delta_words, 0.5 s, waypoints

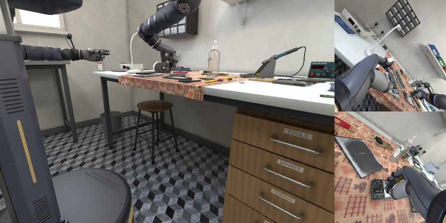R 14 40 959, 15 99 7, 94 -16 30, 2, tips 15 39 124, 25 57 125, 6 55 124, -10 42 57, -22 41 52. L -383 -48 1109, 97 0 -24, -24 0 -97, 35, tips 15 -22 124, 24 -72 125, 6 -72 125, -10 -40 66, -22 -39 59. Base. Camera 856, 0 29 96, 100 0 0

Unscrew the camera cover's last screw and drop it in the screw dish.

R right 1 down 9 near 3 tipnear 1 ccw 20 close 2t501515495i497490496m500495497r499501499l500501499 L right 1 down 1 away 1 tipaway 0 close 1t500500500i500500500m500500500r500500500l500500499 B500500500
